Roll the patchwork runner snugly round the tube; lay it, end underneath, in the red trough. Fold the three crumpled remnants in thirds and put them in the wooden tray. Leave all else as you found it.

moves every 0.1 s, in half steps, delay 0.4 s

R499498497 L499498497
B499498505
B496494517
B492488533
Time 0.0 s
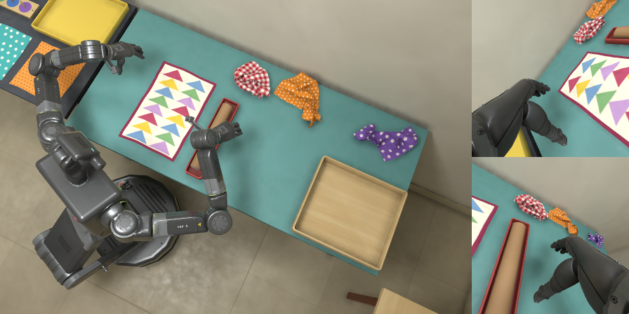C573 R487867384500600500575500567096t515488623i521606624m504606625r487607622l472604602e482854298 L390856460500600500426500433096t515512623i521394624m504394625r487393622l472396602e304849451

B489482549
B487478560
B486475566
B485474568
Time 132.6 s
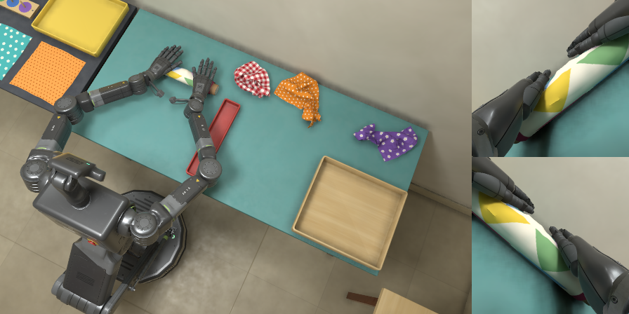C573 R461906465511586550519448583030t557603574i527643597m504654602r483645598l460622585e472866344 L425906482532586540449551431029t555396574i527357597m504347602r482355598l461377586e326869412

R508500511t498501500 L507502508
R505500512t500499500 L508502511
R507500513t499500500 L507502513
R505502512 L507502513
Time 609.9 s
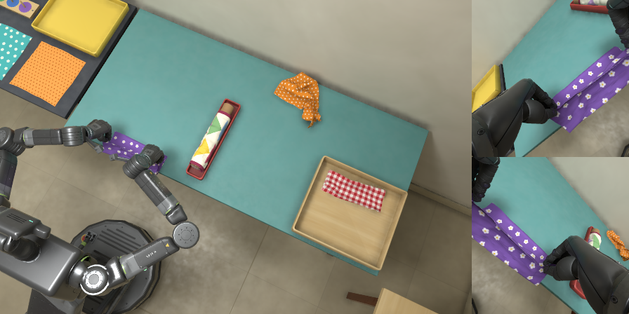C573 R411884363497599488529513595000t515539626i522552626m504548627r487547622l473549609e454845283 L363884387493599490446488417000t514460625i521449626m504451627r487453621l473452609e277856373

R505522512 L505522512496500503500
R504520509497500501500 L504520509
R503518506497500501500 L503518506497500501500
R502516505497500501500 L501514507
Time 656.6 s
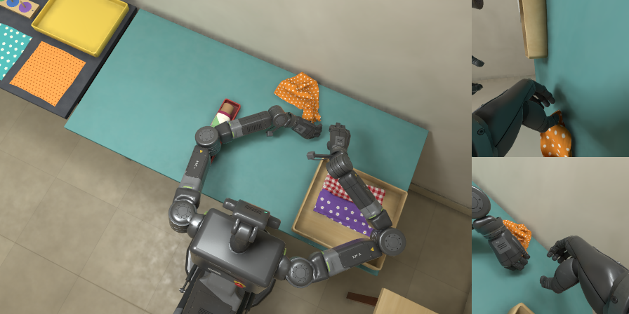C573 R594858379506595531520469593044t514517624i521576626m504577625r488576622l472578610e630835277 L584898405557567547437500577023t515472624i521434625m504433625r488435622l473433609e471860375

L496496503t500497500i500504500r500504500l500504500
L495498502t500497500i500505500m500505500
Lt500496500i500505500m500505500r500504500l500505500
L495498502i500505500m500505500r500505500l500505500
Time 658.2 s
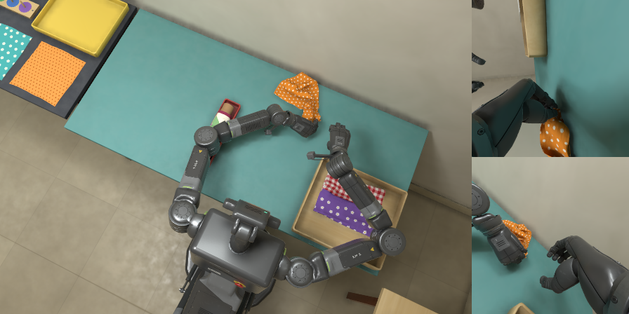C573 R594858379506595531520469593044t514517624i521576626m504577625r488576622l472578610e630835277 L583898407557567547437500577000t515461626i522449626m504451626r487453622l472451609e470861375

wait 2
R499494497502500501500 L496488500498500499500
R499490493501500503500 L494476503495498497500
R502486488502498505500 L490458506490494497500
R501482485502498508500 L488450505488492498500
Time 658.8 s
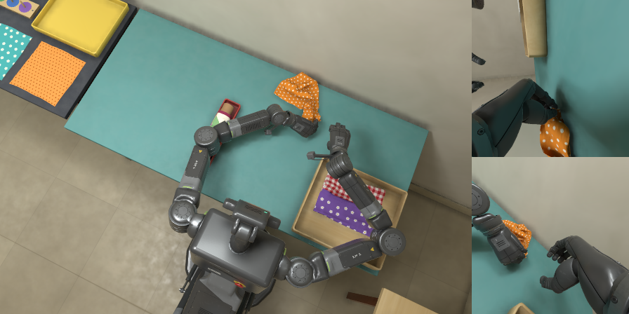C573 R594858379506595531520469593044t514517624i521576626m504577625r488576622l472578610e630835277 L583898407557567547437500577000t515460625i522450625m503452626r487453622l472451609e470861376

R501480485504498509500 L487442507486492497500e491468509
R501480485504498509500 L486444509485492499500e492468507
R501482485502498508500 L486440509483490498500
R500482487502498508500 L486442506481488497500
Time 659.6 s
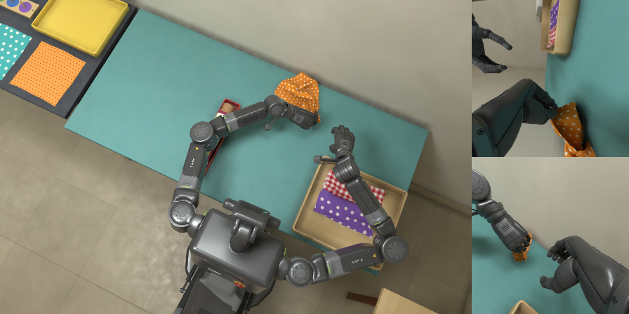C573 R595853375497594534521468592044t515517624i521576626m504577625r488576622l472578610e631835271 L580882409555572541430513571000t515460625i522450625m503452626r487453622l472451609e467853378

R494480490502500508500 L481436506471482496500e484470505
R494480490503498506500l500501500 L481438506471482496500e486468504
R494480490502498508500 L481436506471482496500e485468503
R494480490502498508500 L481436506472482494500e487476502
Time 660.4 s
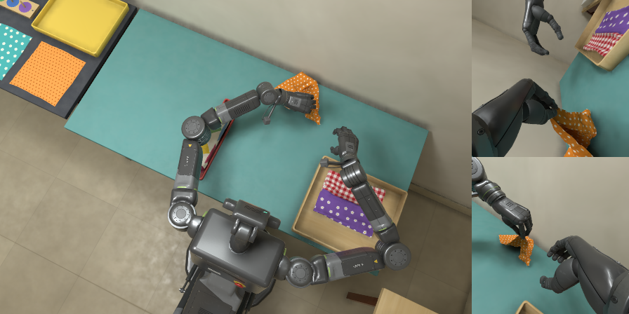C573 R594846371486592537523467591045t515517624i521577626m504577625r488577622l472579610e632835266 L573859411552582524418540541000t515460625i522450625m503452626r487453622l472451609e461843380

R496480491502500508500 L480436503471482496500
R494480490502500508500 L480438503471482496500
R494480490503498506500 L478438502471482496500
R491482491503498506500 L479440500471482496500
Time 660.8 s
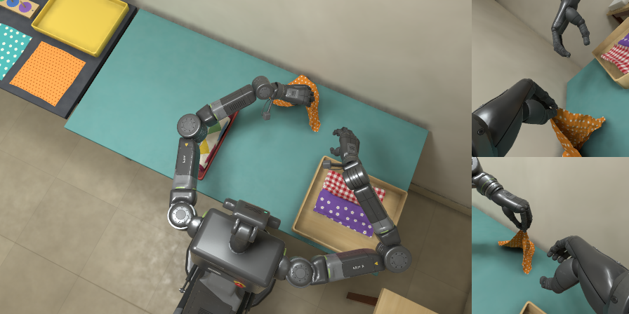C573 R593843370481590538524466591046t514516624i521577626m504577625r488577622l472579610e633835264 L570847412553584513416550522000t515460625i522450625m503453626r487453622l472451609e458837380

R493482492503498506500 L478440499472484494500e480468496
R491480491504500509500 L477440497472484494500
R491478491504500509500 L475440496471482496500
R490478493503500506500 L476440494471482496500
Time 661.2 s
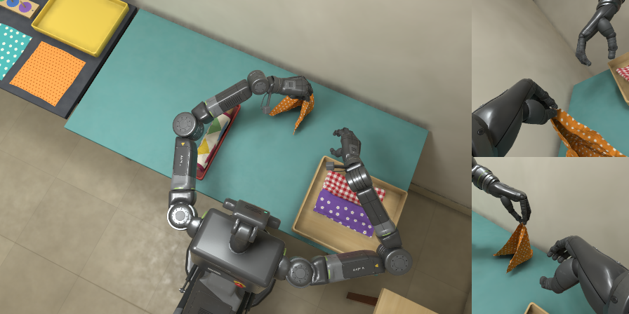C573 R592839368476589540525466590046t514516624i521577626m504577625r488577622l472579610e633834262 L567835412555584503416555501000t515460625i522450625m503452626r487453622l472451609e455832380

R490480493503498506500 L474440493471482496500
R490480493503498506500 L474442493471482496500
R490480493503498506500 L474442493471482496500
R490480493503500506500e500490491 L477442492471484496500e481464490
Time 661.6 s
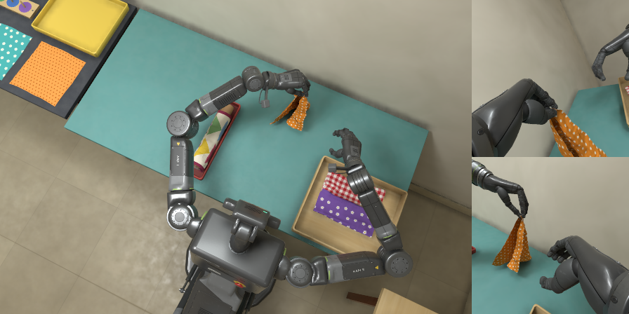C573 R591836367471586542527465590046t514516624i521577626m504577625r488577622l472579610e633834261 L563824411558581493419556480000t514460625i522450625m503453626r487453622l472451609e450825379

R489480492503500506500e500490491 L477440492471482496500
R489480492504500509500e499498497 L474438493471482496500
R490480493504498509500e500504500 L475440491471482496500
R492482494503498506500e501498494 L475444491471482496500
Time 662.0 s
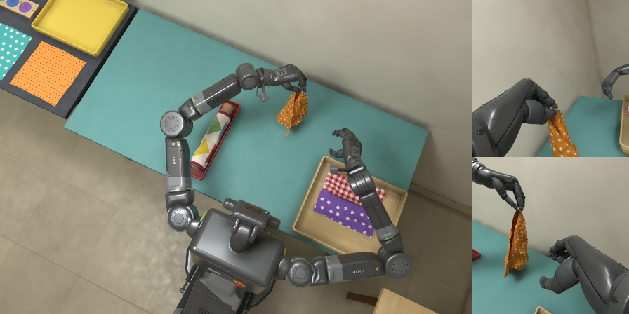C573 R589832366467584544528464589046t514516624i521577626m504577625r488577622l472579610e633834260 L558812410562577484425552460000t514460625i522450625m503453626r487453622l472451609e446819377

R492480494503498506500e500496496 L477444492472482494500
R490480490503500506500 L474440493472482494500t502486495
R490480490503500506500 L475440491471484496500
R490480493503500506500 L475442491472484497500
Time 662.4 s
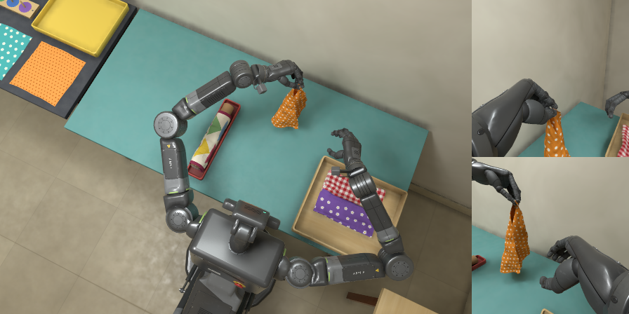C573 R587829364462581546529464588046t514516624i521577626m504577625r488577622l472579610e633833258 L554800408567571477433544441000t514459625i522450625m503453626r487453622l472451609e442811374

R491480495503498506500 L477448492474484497500
R492484494503498506500 L480454494477486497500
R492488494 L485464494481490497500
R494490494501500503500 L489474494488492498500i498509497
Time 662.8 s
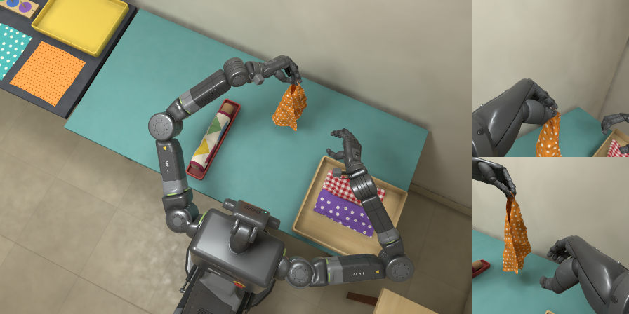C573 R586825363459578547531463588046t514516624i521577626m504577625r488577622l472579610e633833257 L550789407572563472442533425000t514459625i522450625m503452626r487453622l472451609e439805371

R496494498501500503500 L493486496
R498496499 L495492497498498499500
hold
hold
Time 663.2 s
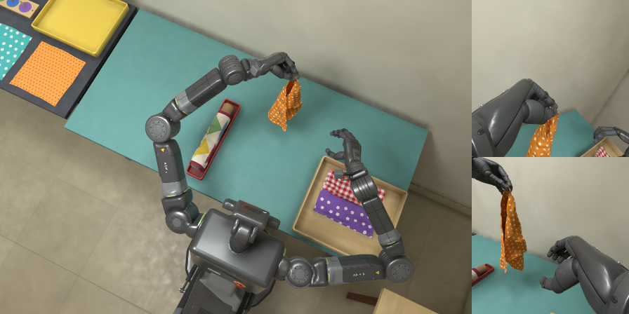C573 R584822362456576548531463587046t514516624i521577626m504577625r488577622l472579610e633833257 L547781406576557469450522417000t514459625i522450626m503452626r487453622l472451609e437800368

hold
hold
hold
hold
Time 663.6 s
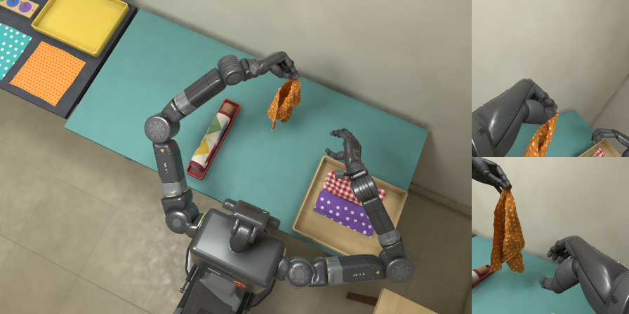C573 R584822362455575548532463587046t514516624i521577626m504577625r488577622l472579610e633833257 L546780406577556469451521415000t513458624i521449626m503452626r487453622l472451609e437799368

hold
hold
hold
hold
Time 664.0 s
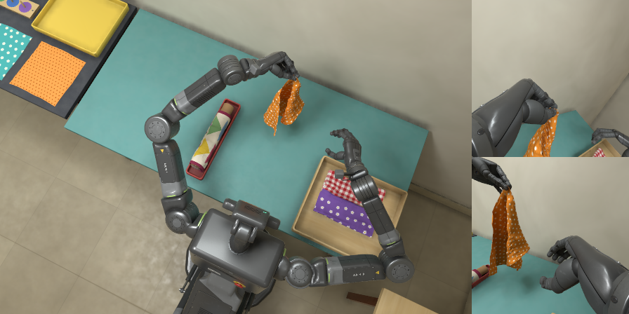C573 R584822362455575548532463587046t514516624i521577626m504577625r488577622l472579610e633833257 L546780406577556469451521415000t514458624i521449626m503452626r487453622l472451609e437799368

hold
hold
hold
hold
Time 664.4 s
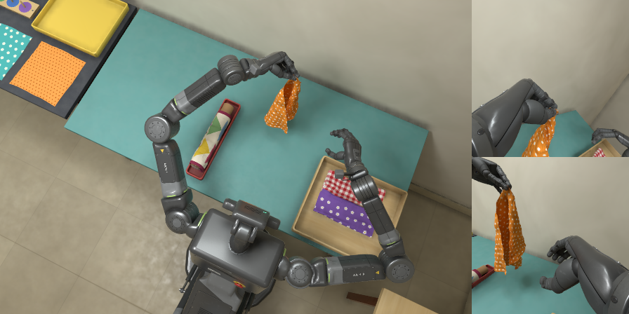C573 R584822362455575548532463587046t514516624i521577626m504577625r488577622l472579610e633833257 L546780406577556469451521415000t513458624i521449626m503452626r487453622l472451609e437799368

hold
hold
hold
hold
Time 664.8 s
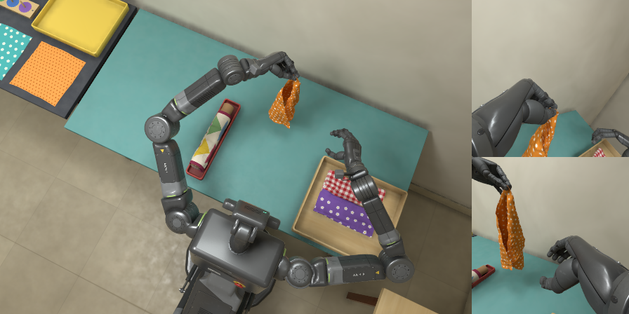C573 R584822362455575548532463587046t514516624i521577626m504577625r488577622l472579610e633833257 L546780406577556469451521415000t513458624i521449626m503452626r487453622l472451609e437799368

hold
hold
hold
hold
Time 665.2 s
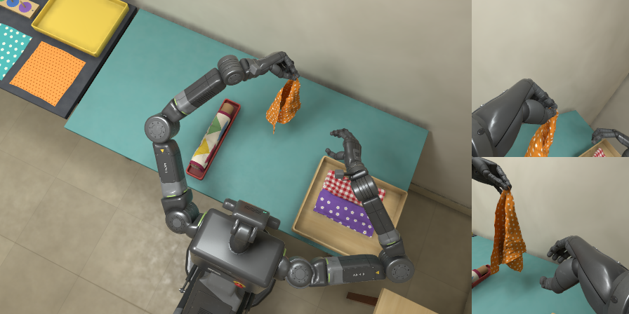C573 R584822362455575548532463587046t514516624i521577626m504577625r488577622l472579610e633833257 L546780406577556469451521415000t513458624i521449626m503452626r487453622l472451609e437799368

hold
hold
hold
hold
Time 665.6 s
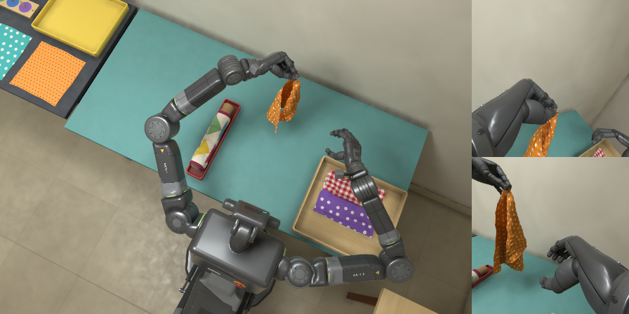C573 R584822362455575548532463587046t514516624i521577626m504577625r488577622l472579610e633833257 L546780406577556469451521415000t513459624i521449626m503452626r487453622l472451609e437799368

hold
hold
hold
hold
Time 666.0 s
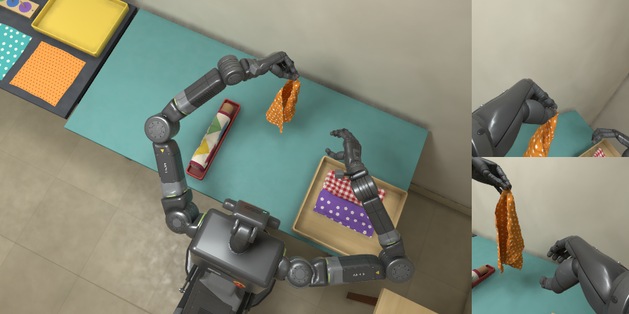C573 R584822362455575548532463587046t514516624i521577626m504577625r488577622l472579610e633833257 L546780406577556469451521415000t513459624i521449626m503452626r487453622l472451609e437799368

hold
hold
hold
hold
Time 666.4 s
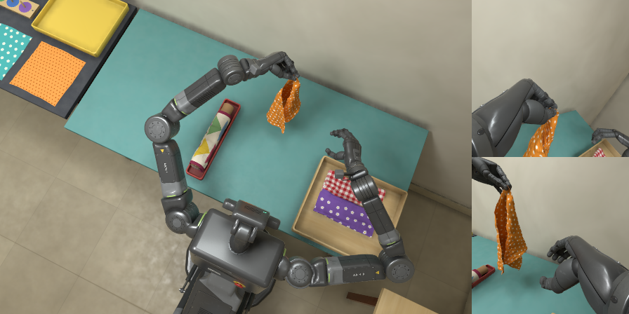C573 R584822362455575548532463587046t514516624i521577626m504577625r488577622l472579610e633833257 L546780406577556469451521415000t513459624i521449626m503452626r487453622l472451609e437799368

hold
hold
hold
hold
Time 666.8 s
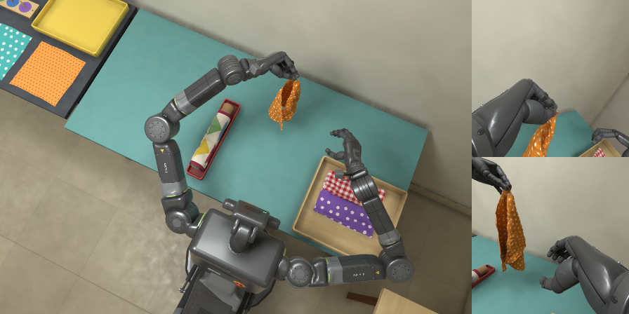C573 R584822362455575548532463587046t514516624i521577626m504577625r488577622l472579610e633833257 L546780406577556469451521415000t513458624i521449626m503452626r487453622l472451609e437799368

hold
hold
hold
hold
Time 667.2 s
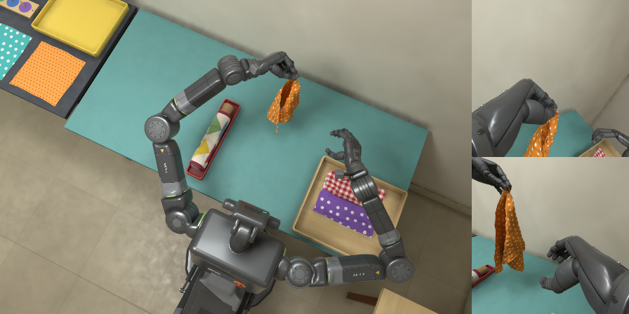C573 R584822362455575548532463587046t514516624i521577626m504577625r488577622l472579610e633833257 L546780406577556469451521415000t513459624i521449626m503452626r487453622l472451609e437799368

hold
hold
hold
hold
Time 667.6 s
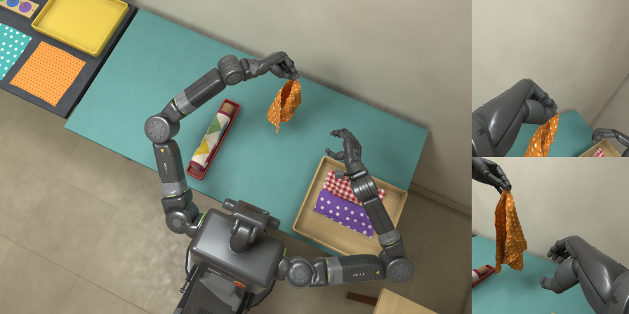C573 R584822362455575548532463587046t514516624i521577626m504577625r488577622l472579610e633833257 L546780406577556469451521415000t513459624i521450626m503452626r487453622l472451609e437799368

hold
hold
hold
hold
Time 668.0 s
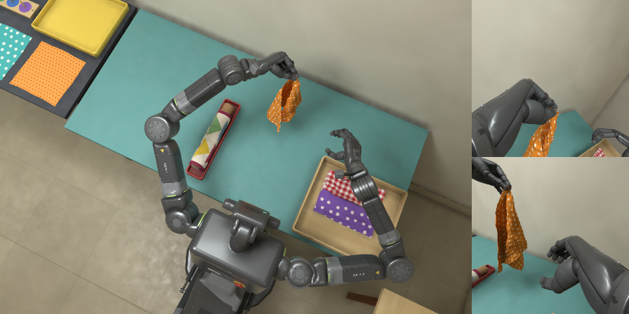C573 R584822362455575548532463587046t514516624i521577626m504577625r488577622l472579610e633833257 L546780406577556469451521415000t513459625i521450626m503452626r487453622l472451609e437799368

hold
hold
hold
hold
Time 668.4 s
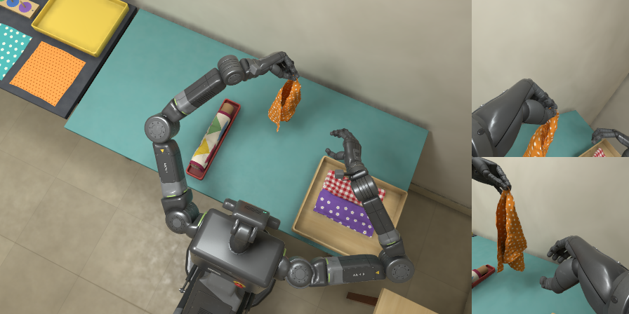C573 R584822362455575548532463587046t514516624i521577626m504577625r488577622l472579610e633833257 L546780406577556469451521415000t513459625i521450626m503452626r487453622l472451609e437799368

hold
hold
hold
hold
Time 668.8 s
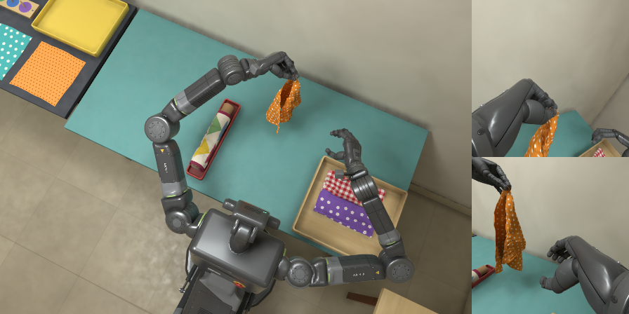C573 R584822362455575548532463587046t514516624i521577626m504577625r488577622l472579610e633833257 L546780406577556469451521415000t513459625i521450626m503452626r487453622l472451609e437799368

hold
hold
hold
hold
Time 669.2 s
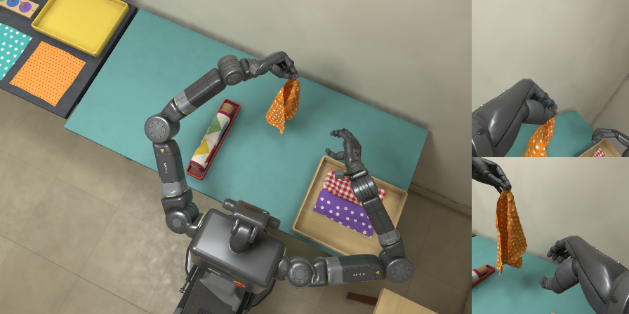C573 R584822362455575548532463587046t514516624i521577626m504577625r488577622l472579610e633833257 L546780406577556469451521415000t513459625i521450626m503452626r487453622l472451609e437799368

hold
hold
hold
hold
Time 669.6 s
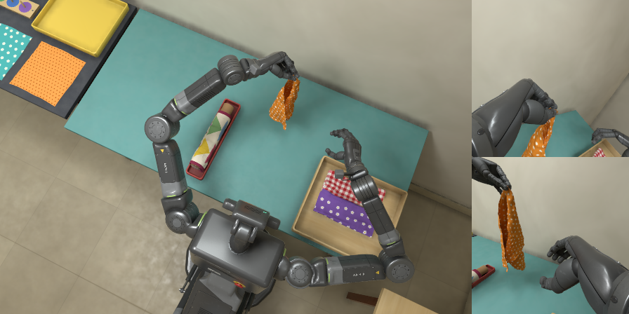C573 R584822362455575548532463587046t514516624i521577626m504577625r488577622l472579610e633833257 L546780406577556469451521415000t513459625i521450626m503452626r487453622l472451609e437799368

hold
hold
hold
hold
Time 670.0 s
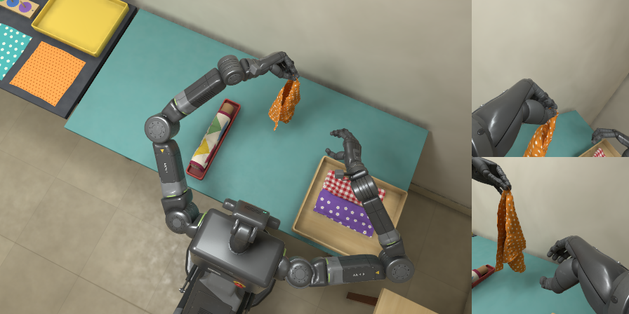C573 R584822362455575548532463587046t514516624i521577626m504577625r488577622l472579610e633833257 L546780406577556469451521415000t513459625i521450626m503452627r487453622l472451609e437799368

hold
hold
hold
hold
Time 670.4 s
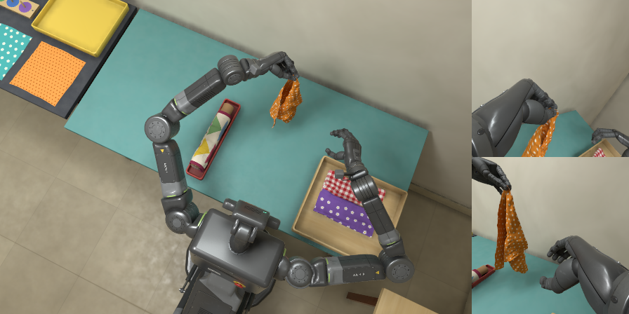C573 R584822362455575548532463587046t514516624i521577626m504577625r488577622l472579610e633833257 L546780406577556469451521415000t513459625i521450626m503452627r487453622l472451609e437799368

hold
hold
hold
hold
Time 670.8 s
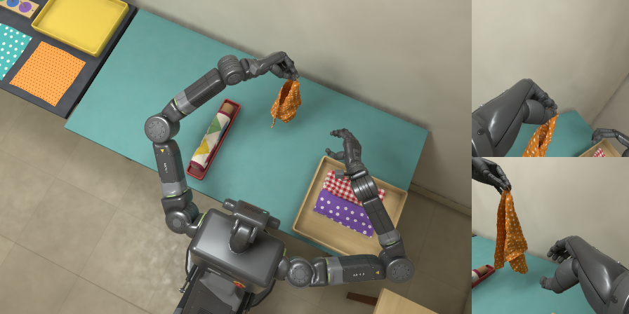C573 R584822362455575548532463587046t514516624i521577626m504577625r488577622l472579610e633833257 L546780406577556469451521415000t513459625i521450626m503452626r487453622l472451609e437799368

hold
hold
hold
hold
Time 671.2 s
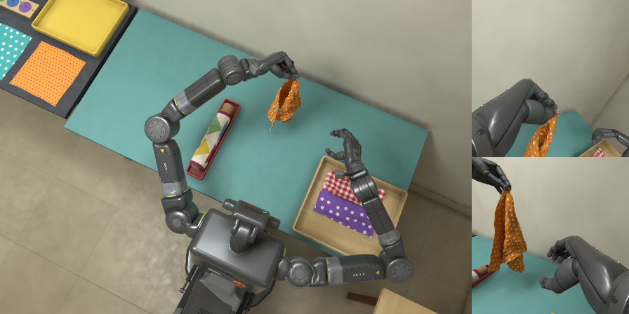C573 R584822362455575548532463587046t514516624i521577626m504577625r488577622l472579610e633833257 L546780406577556469451521415000t513459625i521450626m503452626r487453622l472451609e437799368

hold
hold
hold
hold
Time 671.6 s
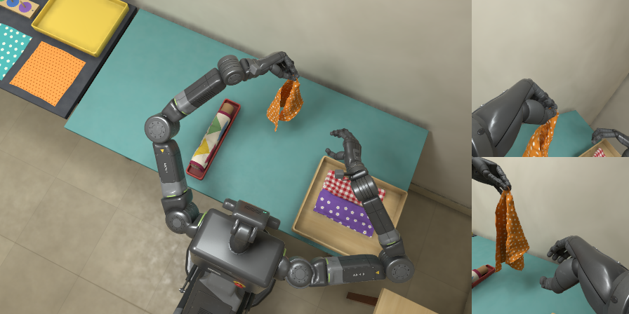C573 R584822362455575548532463587046t514516624i521577626m504577625r488577622l472579610e633833257 L546780406577556469451521415000t513459625i521450625m503452626r487453622l472451609e437799368

hold
hold
hold
hold
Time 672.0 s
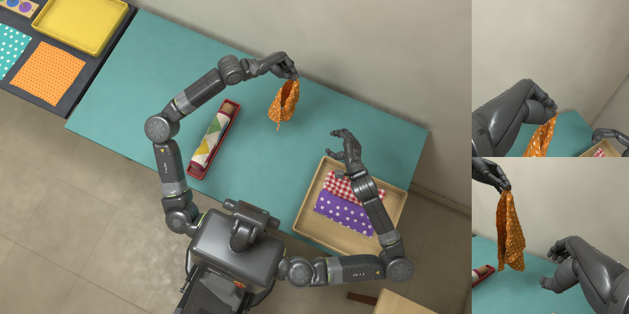C573 R584822362455575548532463587046t514516624i521577626m504577625r488577622l472579610e633833257 L546780406577556469451521415000t513459625i521450625m503452626r487453622l472451609e437799368

hold
hold
hold
hold
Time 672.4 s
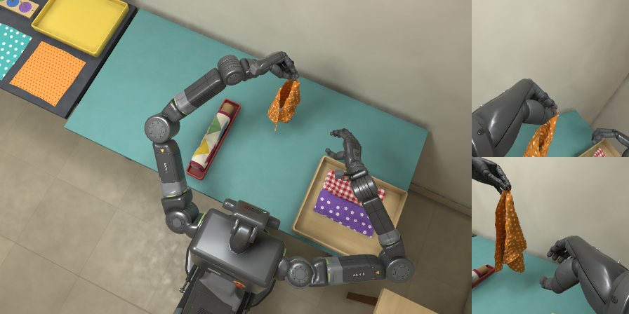C573 R584822362455575548532463587046t514516624i521577626m504577625r488577622l472579610e633833257 L546780406577556469451521415000t513460625i521450625m503452626r487453622l472451609e437799368

hold
hold
hold
hold
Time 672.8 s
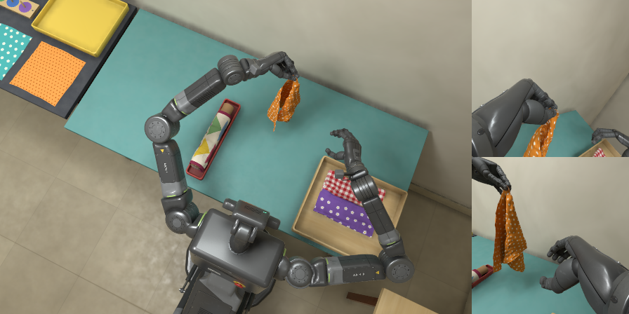C573 R584822362455575548532463587046t514516624i521577626m504577625r488577622l472579610e633833257 L546780406577556469451521415000t513460625i521450625m503452626r487453622l472451609e437799368

hold
hold
hold
hold
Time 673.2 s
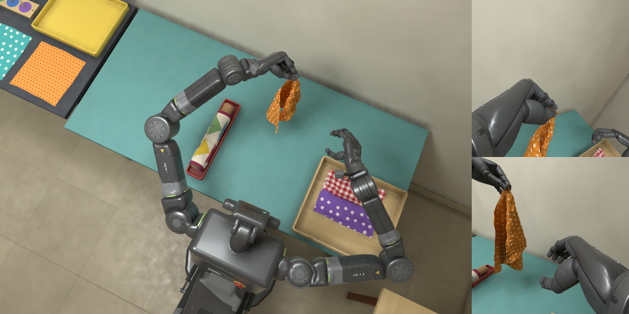C573 R584822362455575548532463587046t514516624i521577626m504577625r488577622l472579610e633833257 L546780406577556469451521415000t513460625i521450625m503452626r487453622l472451609e437799368

hold
hold
hold
hold
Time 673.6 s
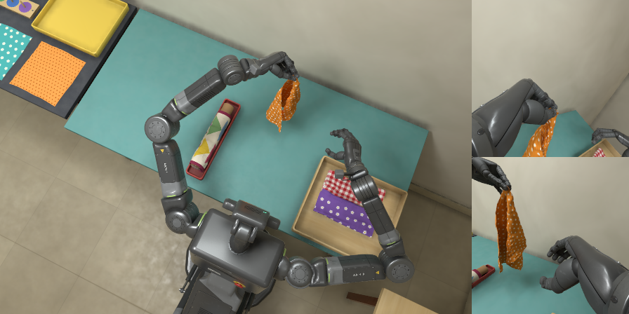C573 R584822362455575548532463587046t514516624i521577626m504577625r488577622l472579610e633833257 L546780406577556469451521415000t513460625i521450625m503452626r487453622l472451609e437799368

hold
hold
hold
hold
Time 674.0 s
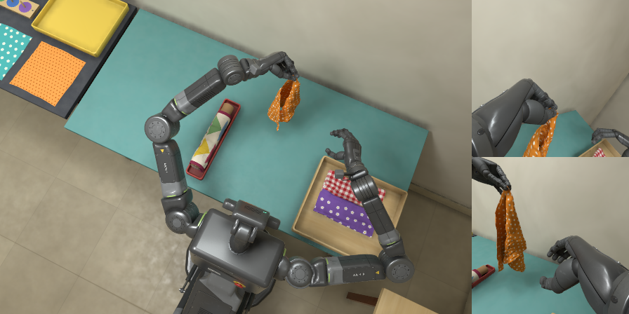C573 R584822362455575548532463587046t514516624i521577626m504577625r488577622l472579610e633833257 L546780406577556469451521415000t513460625i521450625m503452626r487453622l472451609e437799368

hold
hold
hold
hold
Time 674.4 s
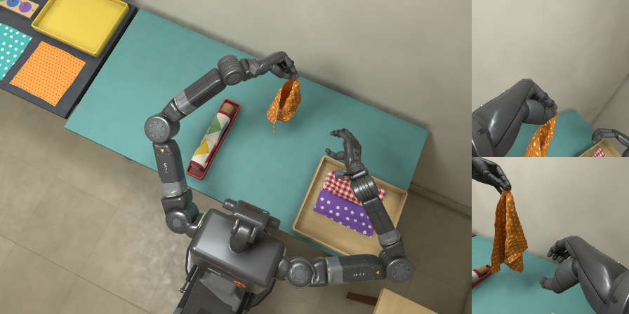C573 R584822362455575548532463587046t514516624i521577626m504577625r488577622l472579610e633833257 L546780406577556469451521415000t513460625i521450625m503452626r487453622l472451609e437799368

hold
hold
hold
hold
